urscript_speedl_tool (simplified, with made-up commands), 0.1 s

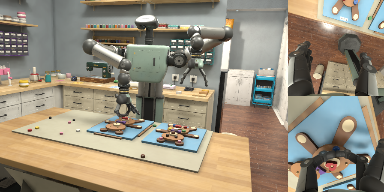R -109 414 1415, 0 100 0, 76 0 65, 0, tips 0 -9 128, 23 103 129, 0 5 129, -23 102 129. L 311 192 1458, 0 100 0, -98 0 21, 126, tips 0 76 145, 23 -74 147, 0 -74 147, -23 -74 147. Base. Camera 1324, 1 19 98, 100 -4 0

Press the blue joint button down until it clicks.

right: speedl(in_tool([0.000, 0.000, 0.000, 0.00, 0.00, 0.00]), a=5)
right: rq_move(255)
right: set_thumb([0.000, 0.000, 0.000])
right: set_index([0.000, 0.000, 0.000])
right: set_middle([0.000, -0.014, -0.013])
right: set_ring([0.000, 0.000, 0.000])
left: speedl(in_tool([0.000, 0.000, 0.000, 0.00, 0.00, 0.00]), a=5)
left: rq_move(0)
left: set_thumb([0.000, 0.000, 0.000])
left: set_index([0.000, 0.000, 0.000])
left: set_middle([0.000, 0.000, 0.000])
left: set_ring([0.000, 0.000, 0.000])
set_base([0.000, 0.000, 0.00])
